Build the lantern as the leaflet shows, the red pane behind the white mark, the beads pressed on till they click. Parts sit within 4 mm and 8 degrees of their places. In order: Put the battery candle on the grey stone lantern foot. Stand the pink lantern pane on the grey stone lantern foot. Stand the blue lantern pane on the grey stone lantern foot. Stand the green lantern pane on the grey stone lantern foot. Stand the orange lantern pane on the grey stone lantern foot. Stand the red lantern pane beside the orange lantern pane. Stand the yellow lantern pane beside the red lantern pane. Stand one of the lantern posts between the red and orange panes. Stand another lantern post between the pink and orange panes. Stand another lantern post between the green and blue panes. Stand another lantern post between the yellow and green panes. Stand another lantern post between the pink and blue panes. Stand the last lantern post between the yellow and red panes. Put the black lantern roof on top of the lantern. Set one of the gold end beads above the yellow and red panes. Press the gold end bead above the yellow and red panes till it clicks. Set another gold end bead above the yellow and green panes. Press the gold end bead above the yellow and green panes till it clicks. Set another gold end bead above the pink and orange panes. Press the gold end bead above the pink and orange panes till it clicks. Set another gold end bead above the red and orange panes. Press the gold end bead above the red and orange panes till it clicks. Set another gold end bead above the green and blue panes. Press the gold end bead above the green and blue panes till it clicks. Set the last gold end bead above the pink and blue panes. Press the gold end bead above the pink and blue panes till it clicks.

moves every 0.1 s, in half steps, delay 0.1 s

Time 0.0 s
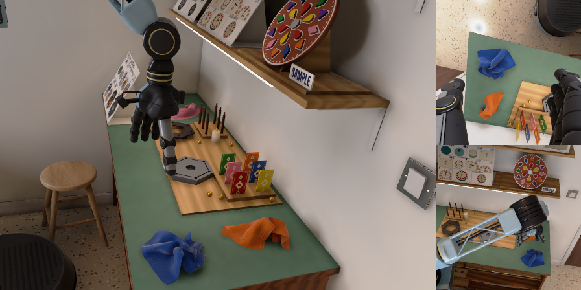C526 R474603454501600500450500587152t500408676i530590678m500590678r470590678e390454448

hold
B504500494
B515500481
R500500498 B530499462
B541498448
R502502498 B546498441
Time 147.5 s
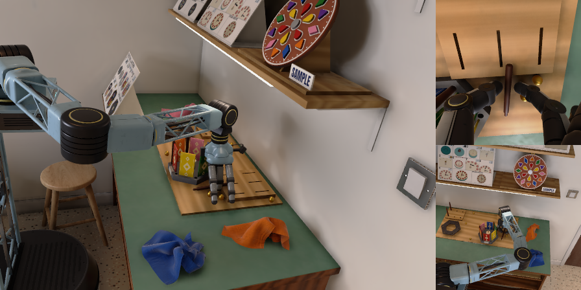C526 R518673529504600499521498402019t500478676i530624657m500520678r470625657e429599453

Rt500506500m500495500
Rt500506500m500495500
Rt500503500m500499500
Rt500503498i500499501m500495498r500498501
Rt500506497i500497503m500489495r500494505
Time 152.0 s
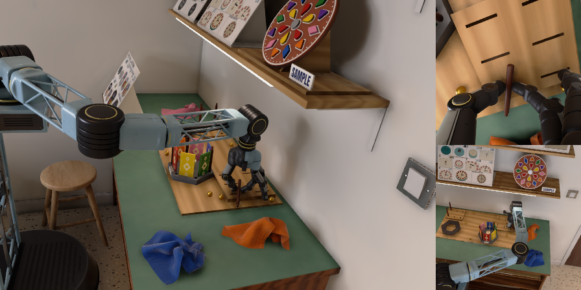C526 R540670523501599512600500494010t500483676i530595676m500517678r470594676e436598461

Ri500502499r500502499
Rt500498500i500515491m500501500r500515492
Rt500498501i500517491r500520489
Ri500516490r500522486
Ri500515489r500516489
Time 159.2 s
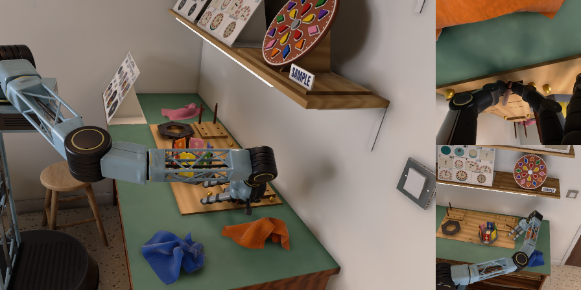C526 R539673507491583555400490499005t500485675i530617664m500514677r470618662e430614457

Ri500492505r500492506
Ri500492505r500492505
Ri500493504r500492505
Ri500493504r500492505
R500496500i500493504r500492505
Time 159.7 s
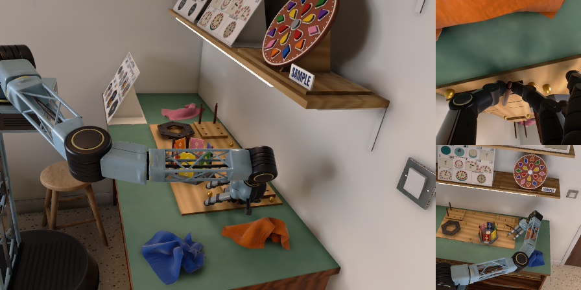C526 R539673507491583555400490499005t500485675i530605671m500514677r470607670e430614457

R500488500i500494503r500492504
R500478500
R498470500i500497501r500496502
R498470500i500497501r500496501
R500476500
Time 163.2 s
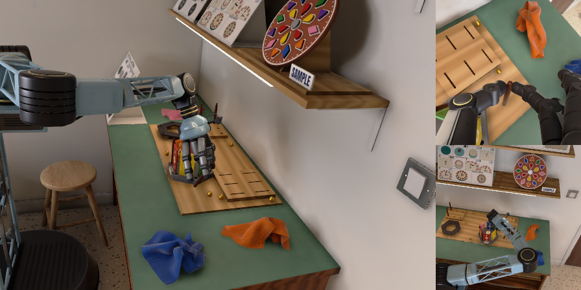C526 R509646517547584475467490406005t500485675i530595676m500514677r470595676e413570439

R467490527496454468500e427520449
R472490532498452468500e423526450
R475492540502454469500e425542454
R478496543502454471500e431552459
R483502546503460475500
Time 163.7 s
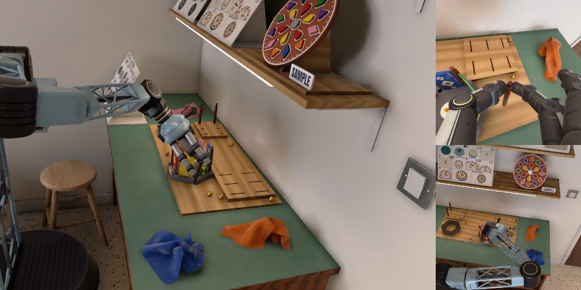C526 R502643525575566497505490401005t500485675i530595676m500514677r470595676e395575428

R486504544504468481500
R491508536506480489500
R495506524505490493500
hold
R499502504502498498500
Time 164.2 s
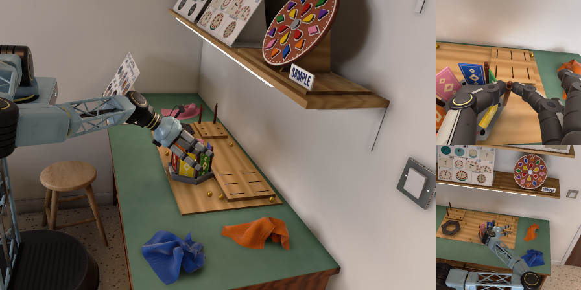C526 R498643536582555517527490404005t500485675i530595676m500514677r470595676e388585423

R500500500
hold
hold
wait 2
R499502504
R496504509
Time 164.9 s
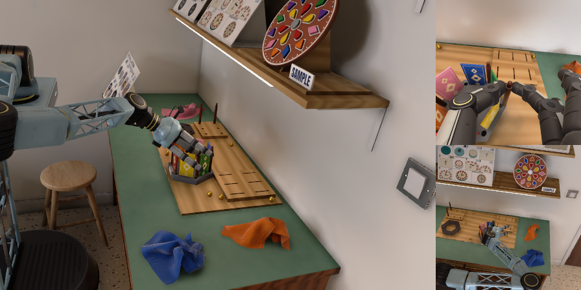C526 R498643536582554518527490404005t500485675i530595676m500514677r470595676e387586423

R494506511
R496504511
R498506509
R499508504498500500500e504512501
R498510500
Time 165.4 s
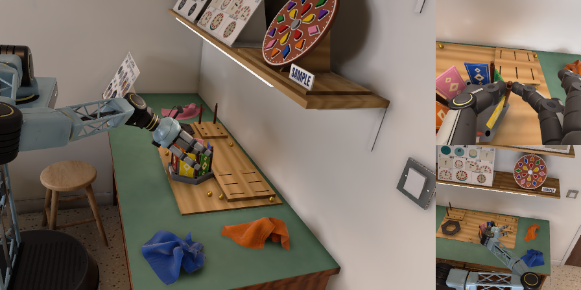C526 R497645538582554518527490404005t500485675i530595676m500514677r470595676e389588424

R498512500
R500510500
R500512500
R500512498502500500500
R500512498
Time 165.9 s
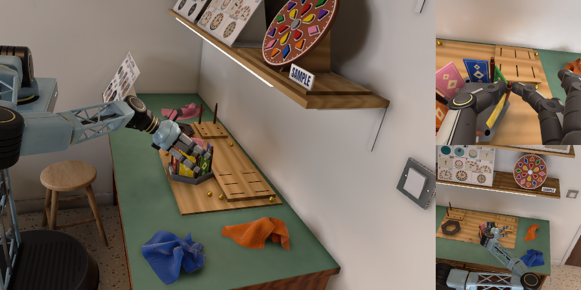C526 R497648538582554518527490404005t500485675i530595676m500514677r470595676e389591424

R502510498502500500500
R500510500502500502500
R500506500
hold
hold
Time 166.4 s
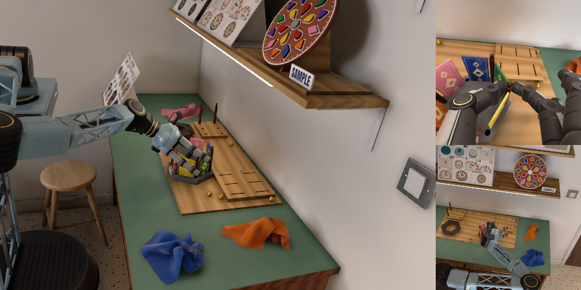C526 R497650538582554519527492404005t500485675i530595676m500514677r470595676e388593424

R500502500t500515494m500477490
Rt500507497m500489496
R500502500t500499500m500499500
R500502500m500501500
Rt500499500
R500498500m500500499
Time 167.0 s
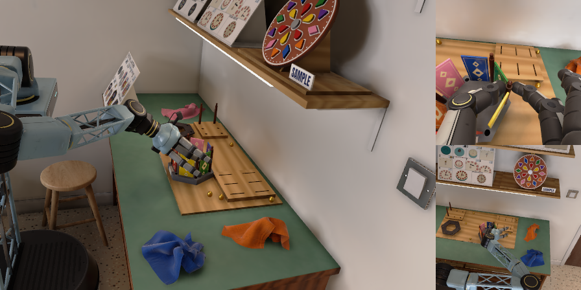C526 R497650538582554519527492404009t500483676i530595676m500515678r470595676e388593424

Rt500498499m500501499
R498494500t500494500i500505497m500505500r500506497
R498486500t500492500i500517491m500507500r500517491
R500476500t500494500i500520489m500505500r500520489
R500466502t500497500i500519488m500502500r500518488e500474498
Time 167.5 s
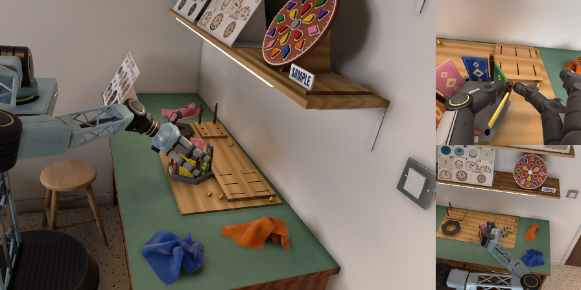C526 R497648538582554519527492404020t500478676i530605671m500521678r470605671e388591424

R500454502i500512491r500512491
R501428496498508502500r500505496e512438508
R502406491497520507500i500505496e528406517
R505410485497536515500i500505496r500505496e551398531
R508428478498548519500i500504496r500505496
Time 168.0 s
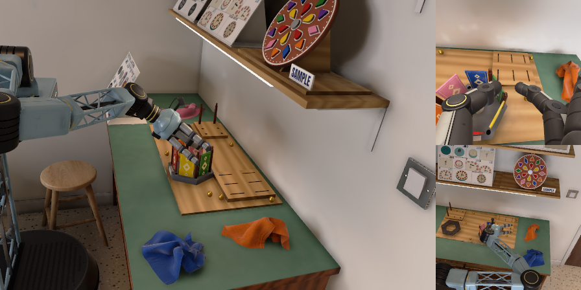C526 R497635537582556514522492403023t500476675i530620661m500522678r470619662e390579425

R509456474500554522500r500505495
R509472474505558524500i500503497
R511484471507558525500i500505496r500504496e570466551
R511492471511558526500r500503497e563482549
R511500471513556526500i500503497r500503497e553496538
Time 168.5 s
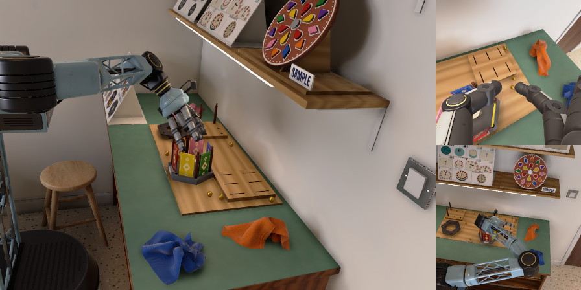C526 R499623530569570482479495402023t500476675i530622659m500522678r470621661e407562437

R509502474517556525500e546504534
R506504480519554525500r500503497e540512529
R504506487523554524500r500503497e534508526
R502506498525554523500r500503497e526480527
R498506509527552523500r500506495
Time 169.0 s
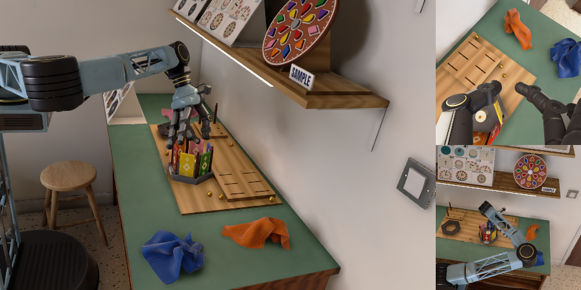C526 R500624524539587469437501422023t500476675i530625657m500522678r470619662e417563444

R492506522527550521500r500507494e522474528
R487508537529550521500r500508493e522476528
R481508559527550521500r500503497
R475512580526548519500
R471516598522542518500
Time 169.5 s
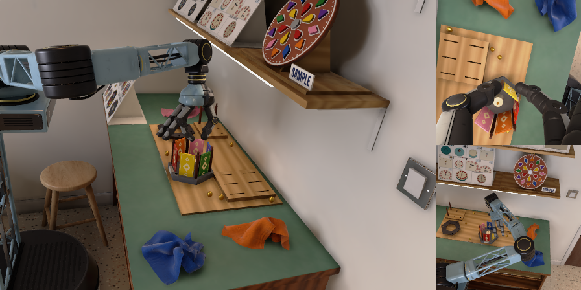C526 R497626532510598481409501458023t500476675i530625657m500522678r470625657e423558451

R468516606519538514500e544530538
R467518611519536513500e542536536
R471524610520536508500e537538533
R473526609521538504500e533538530
R473528611523538502500
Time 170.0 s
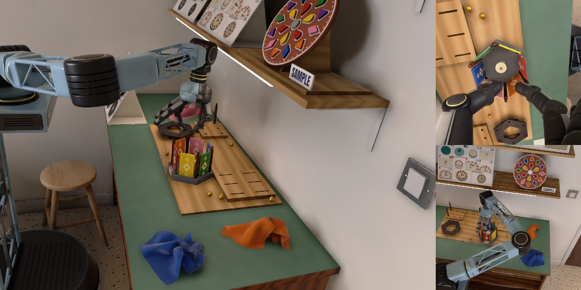C526 R488631561493600499400493495023t500476675i530625657m500522678r470624657e435567462

R475532611522536500500
R479532610524536495500e523542522
R479536610525536493500
R481538608525536491500
R483538609524534489500e522538526
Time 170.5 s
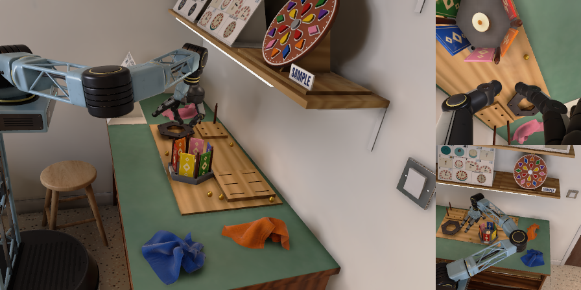C526 R483639587497598518403493524023t500476675i530625657m500522678r470625657e441574468

R486536613524534487500e526536536
R490532614522532487500e530534545
R497526615520528488500e537530560
R503518618516524489500e539526574
R510510618513522491500e544516587
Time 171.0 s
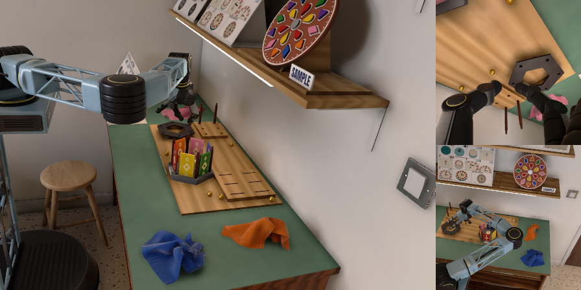C526 R481647618514593534415494552023t500476675i530625657m500522678r470625657e450582483

R515504617509518494500e542512598
R522490610507512496500e536498599
R516496570504506497500e523502565
R508494529
R502496502
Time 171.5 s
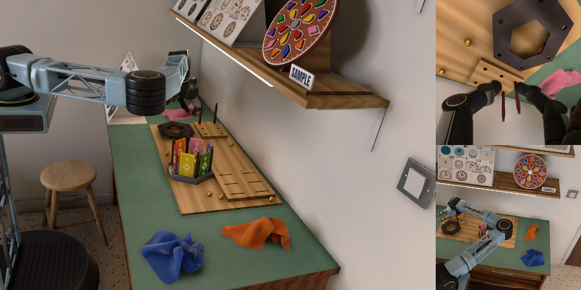C526 R485647643521591536422493562023t500476675i530625657m500522678r470625657e458583502

hold
hold
hold
hold
hold
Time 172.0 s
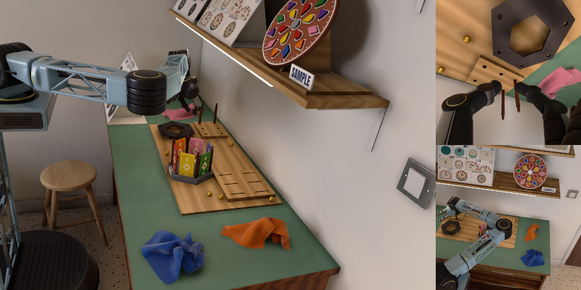C526 R485647642521591537422494562023t500476675i530625657m500522678r470625657e458583502

R500498498
hold
hold
hold
R517488544498502502500
R533478585497502505500
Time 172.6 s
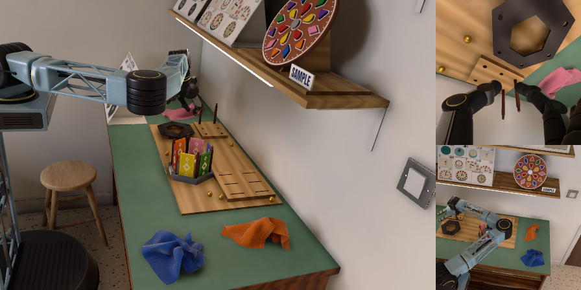C526 R485647642522590537422494562023t500476675i530625657m500522678r470625657e458583501

R542472610495500507500
R539474600497500507500e519490613
R532474577499500504500e512498589
R524484560498500502500
R513494536
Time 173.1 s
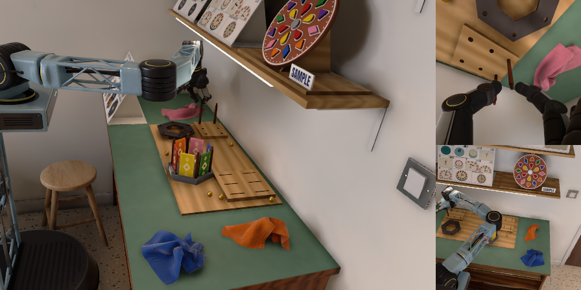C526 R494641664517593534422491562023t500476675i530625657m500522678r470625657e462580526

R507504517500500500500
hold
hold
hold
R498510502
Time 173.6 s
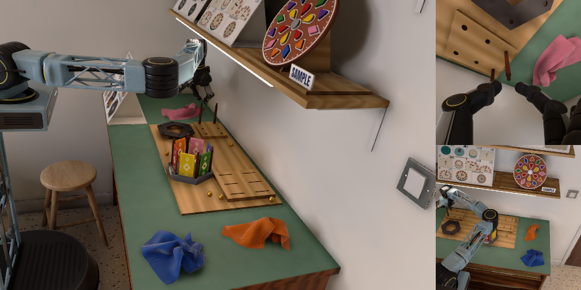C526 R496641669516593533422491562023t500476675i530625657m500522678r470625657e463580532

R497522505
R497532505
R498534502t500501500
R500530500t500504500m500496500
R500526498
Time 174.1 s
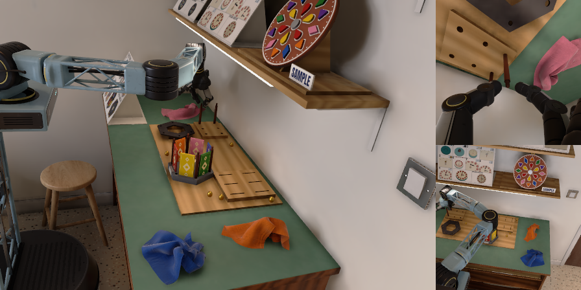C526 R495647670516593534422491562022t500476675i530625657m500522678r470625657e463583533

R500516498t500504500
R500510500t500504500m500496500
R500504500t500504500m500496500
Rt500504500
Rt500504500m500496500
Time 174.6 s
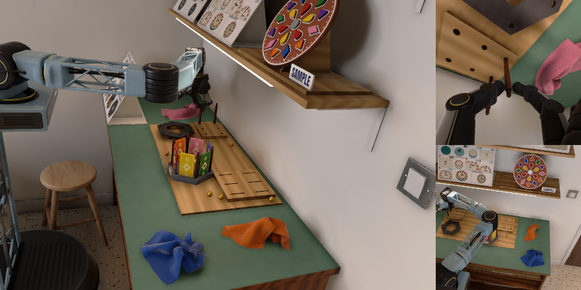C526 R495651670516593534422491562011t500481675i530625657m500516678r470625657e463584533

Rt500501500i500499501m500497499
Rt500507497i500495505m500487495r500495504
Rt500513494i500493506m500478490r500493506
R500496500t500516493i500493506m500476488r500493506
R500480500t500516493i500492506m500476488r500492506
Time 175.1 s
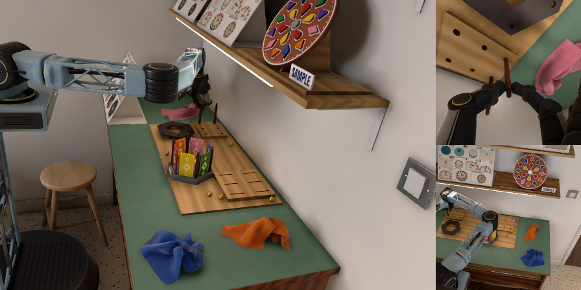C526 R495651669516593534422491562006t500484675i530621660m500514677r470621660e463584532

R500462498i500492506r500492506
R493464485503500495500i500492506m500476489r500492506e498484480
R485476466506500491500i500492505r500492505e496492450
R471488437511500482500i500492505r500492505e490498410
R462486414514498477500i500493504r500492505e483498377
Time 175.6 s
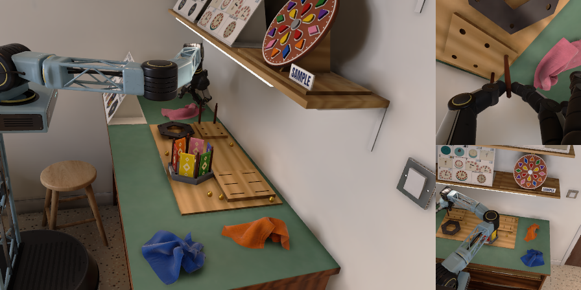C526 R494645667519592535422492562006t500484675i530610669m500513677r470610669e463582528

R456494395513490475500i500493504r500492505e472506361
R463492389512482477500e462506355
R475500385502472481500i500495502e453504360
R487492386497464486500e449494369
R498498390491458494500i500496501e449488388
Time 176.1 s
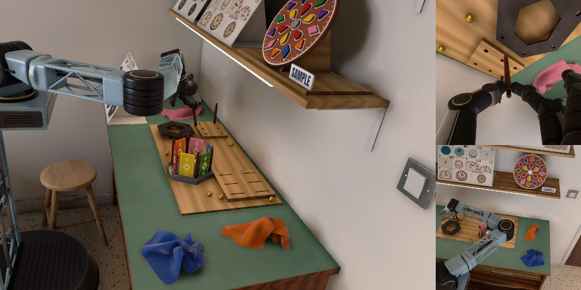C526 R485642642532582547415503553006t500484675i530600674m500513677r470599675e455582494

R507492394488456500500i500496502e453482409
R513500393485462507500e456486423
R519500390486472513500e458492431
R523506389487494519500e462496442
R528504394489514525500
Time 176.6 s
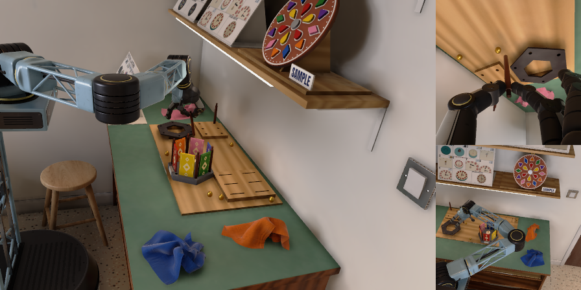C526 R487642611515587546402506521006t500484675i530595676m500513677r470599675e441579467

R535506401487506525500
R544504405486484521500e489504484
R547500417489462515500e500518498
R542498434493448507500e508522509
R537496452497440505500e517520521
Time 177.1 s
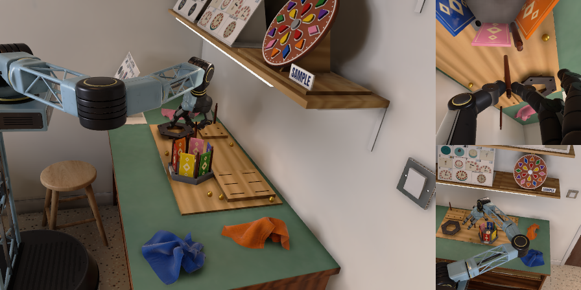C526 R496643587497592538401492510006t500484675i530595677m500513677r470599675e438581462

R535496460498438502500e524518530
R534496465498438500500e526514536
R532494465498440500500e528506535
R528498468498442500500e526506540
R529494470500444500500
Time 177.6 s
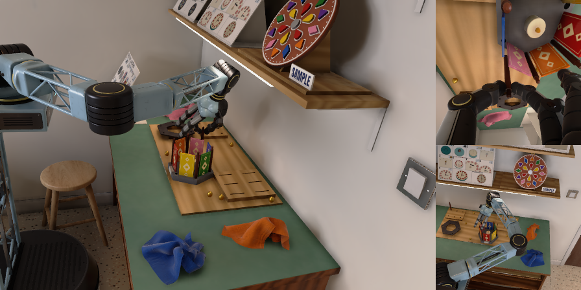C526 R503642577479593531407491464006t500484675i530595677m500513677r470599675e442585468

R522498475498454500500
R519500482498464500500
R513502491498478500500
R505508497500490500500
R502508500
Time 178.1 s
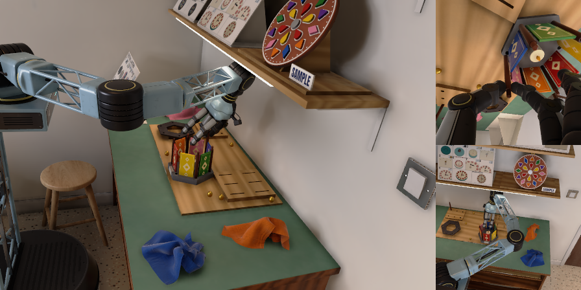C526 R508642571469593521427491433006t500484675i530595677m500513677r470599675e446585476

hold
hold
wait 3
R498500500
hold
hold
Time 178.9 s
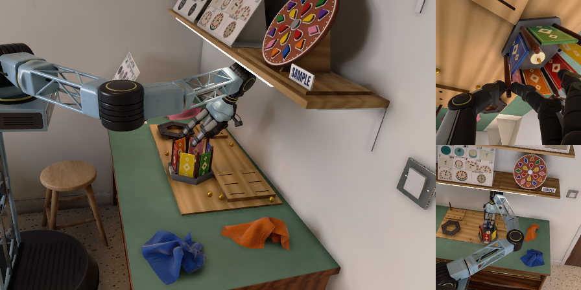C526 R508643571469593521427491432006t500484675i530595677m500513677r470599675e446585475

R500500502
hold
hold
R498500498
R495502495
R494504493
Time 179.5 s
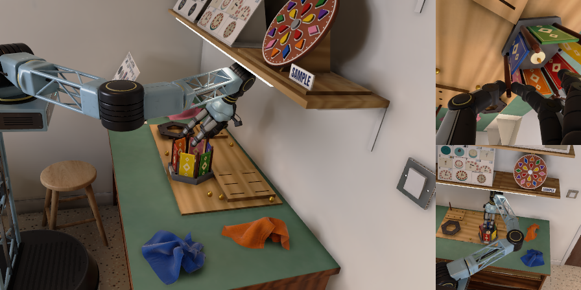C526 R507643571469593521427491432006t500484675i530595677m500513677r470599675e446585475

R494504493
R497506496
R498508498
R500510500
R500510500
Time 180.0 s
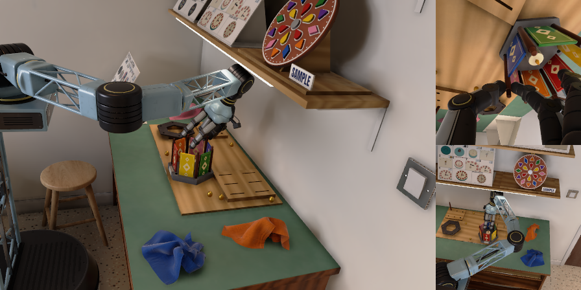C526 R507645570469593521427491432006t500484675i530595677m500513677r470599675e445586474

R500510500
R500510500
R500512500
R500512500
R500512500
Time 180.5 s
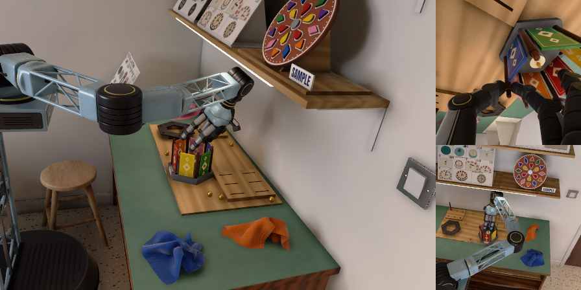C526 R507648570469593521427491432006t500484675i530595677m500513677r470599675e445587474

hold
hold
hold
R500502500t500510496m500486494
Rt500502499m500497499
R500504500t500499500m500501500
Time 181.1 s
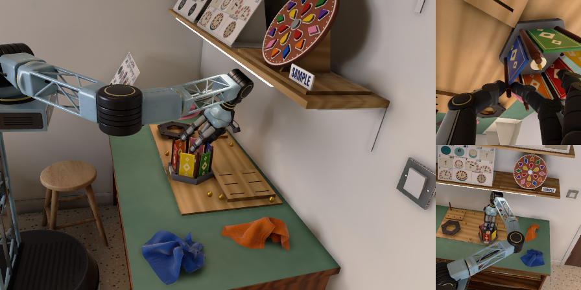C526 R507649570469593521427491432006t500484675i530595677m500514677r470599675e445588474

hold
Rt500499500
R500498500t500499500m500500499
R498496500t500496500m500503500
R498494500t500493500i500514493m500507500r500512493e500504500
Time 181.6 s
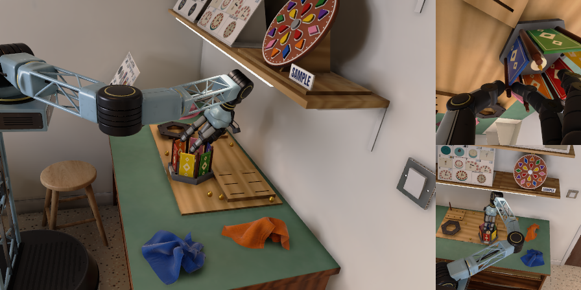C526 R507649570469593521427491432011t500482675i530595677m500516677r470599675e445588474

R500486500i500519489r500515491
R500478500t500496500i500522486r500514491
R500466500i500515490m500501500r500511492
R498462502i500512491r500508493
R499474515500504500500i500507494r500509493
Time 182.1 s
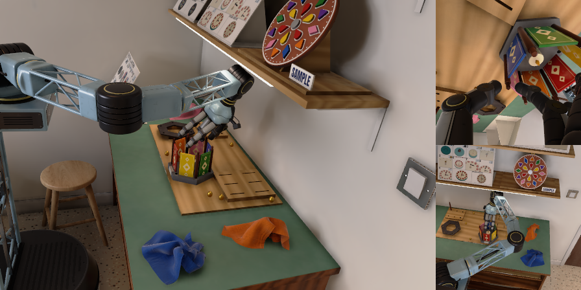C526 R507644570470593521427491432023t500476675i530619662m500522678r470616664e445586474

R496492529500512500500r500507494
R491512555500524500500i500502498
R487520576500534500500i500504496e509516514
R482528593500540500500r500501499e512518520
R481530600502544500500e512514520
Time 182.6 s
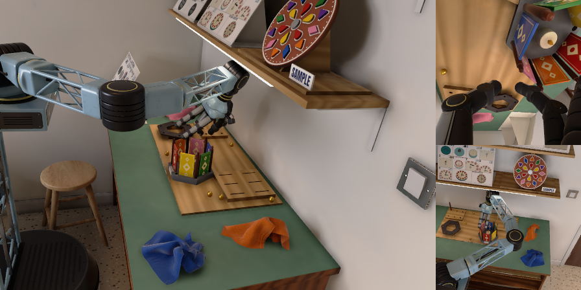C526 R504645585475593527414491450023t500476675i530622660m500522678r470624658e448586478

R478530602503544495500i500503497
R471530602505540493500
R465530601508534490500
R463530599512530487500i500503497
R461530600513530483500
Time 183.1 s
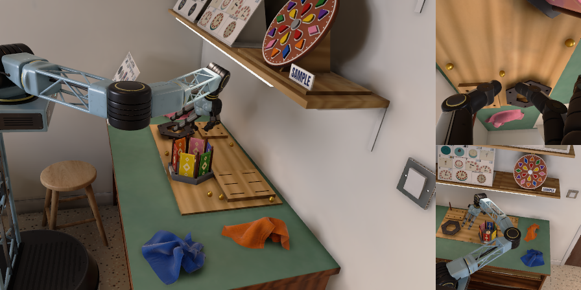C526 R498652608489593536402496479023t500476675i530621661m500522678r470624657e450587482

R461528602515532483500
R471524598516536487500i500503497
R482520595516542491500
R494516591516550497500i500503497
R501510587514554499500i500503497
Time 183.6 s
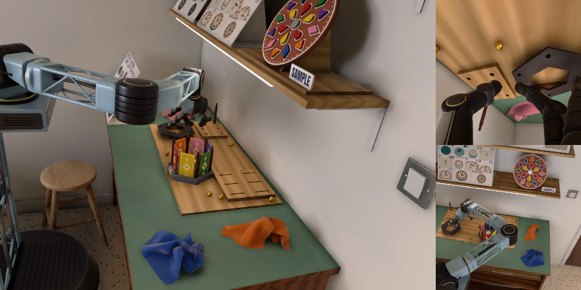C526 R492659633512588546401507511023t500476675i530619662m500522678r470624657e453586489

R513504583513556504500i500503497
R521496584511556506500i500503497
R533484585508554509500
R542470587502548512500i500505496
R552454583499538515500
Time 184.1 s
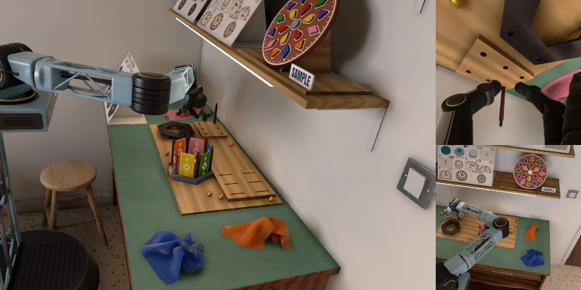C526 R497658655528585544417499556023t500476675i530616665m500522678r470624657e460586508

R557442578495526515500
R559436568491518516500i500505496e511520606
R553438559491512516500i500505496
R542458545493508514500
R533464534495506507500
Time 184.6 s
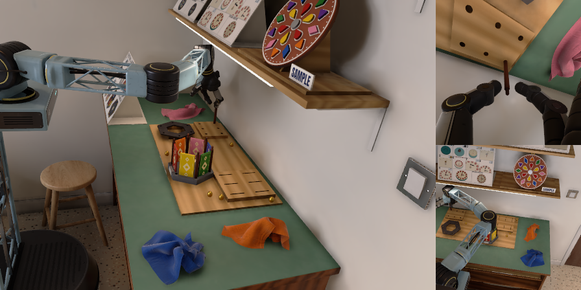C526 R511644672522592533430491571023t500476675i530623658m500522678r470624657e463585536

R516482521496504503500
R510496508498502500500i500502498
R504502501
hold
hold
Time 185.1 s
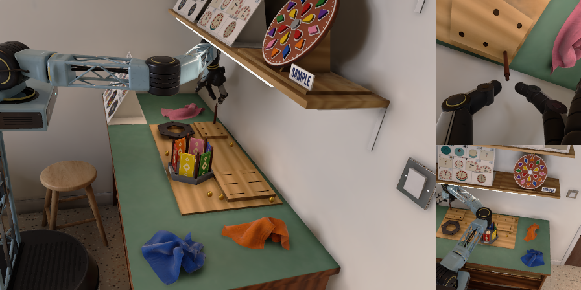C526 R514641676520593531432491573023t500476675i530623659m500522678r470624657e463582545

Ri500503497
hold
R500504500
R500514502
R500526502
R500534502
